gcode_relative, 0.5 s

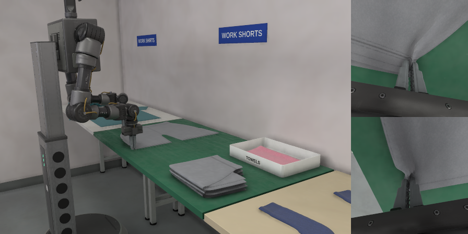R 268 -226 15, 0 0 -100, 100 -4 0, 4. L 405 193 16, 1 -1 -100, -100 4 -1, 6. Base. Camera -476 -1865 566, 52 83 -21, 84 -54 -3

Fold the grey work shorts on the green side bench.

T1 G91 G1 X0.0 Y-0.9 Z2.2 A0.0 B0.0 C0.0 S1.7
T2 G91 G1 X0.6 Y0.3 Z2.2 A0.1 B0.3 C0.0 S0.0
